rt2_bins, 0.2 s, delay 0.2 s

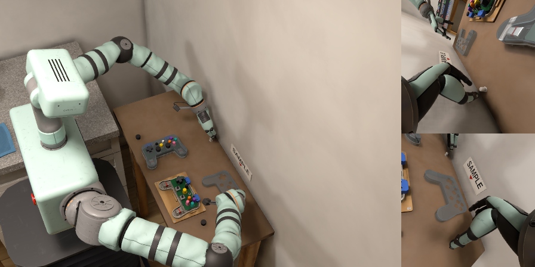R 491 -188 64, 0 0 -100, 82 57 0, 54, tips 12 -7 104, 12 84 105, 5 37 62. L 567 145 46, 34 0 -94, 1 100 0, 10, tips 12 -24 104, 13 -55 105, 5 -37 62. Base. Camera 4 -836 1452, 29 55 -78, 90 -43 3

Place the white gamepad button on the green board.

0 128 128 128 128 128 128 83 128 128 128 128 128 128 128 128 128 129 129 116 128 128 129 236 128 125 128 128 131 128 128 128 128 128 128 128
